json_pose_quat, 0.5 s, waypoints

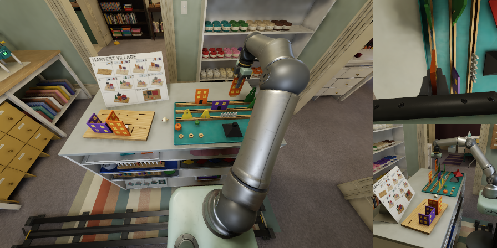R 635 -172 158, 0 0 -100, -100 -2 0, 5. Base. Head -2 51. Camera 8 148 589, 62 -2 -78, -3 -100 0
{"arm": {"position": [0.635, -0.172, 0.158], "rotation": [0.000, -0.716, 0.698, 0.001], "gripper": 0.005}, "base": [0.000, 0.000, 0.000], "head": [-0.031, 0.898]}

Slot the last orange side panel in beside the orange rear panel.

{"arm": {"position": [0.585, -0.024, 0.201], "rotation": [-0.002, -0.834, 0.552, 0.001], "gripper": 0.000}}
